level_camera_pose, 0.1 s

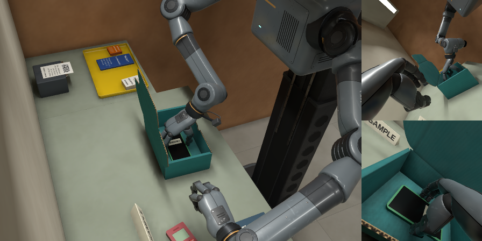R 35 960 850, 0 100 1, -95 1 -32, 65, tips 17 7 124, 27 88 125, 6 88 124, -14 43 56. L 97 824 544, -34 71 62, 34 71 -62, 30, tips 17 -24 124, 26 -70 125, 6 -70 125, -13 -40 67. Base. Camera 979, 4 70 71, 100 -5 0
R509740462500600501405501468065t500500500i500500500m500500500r500500500 L524706386466571562534571438030t500500500i500500500m500500500r500500500 B500500500

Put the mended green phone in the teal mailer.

R509740462500600501405501468050t500509500i500495500m500496500
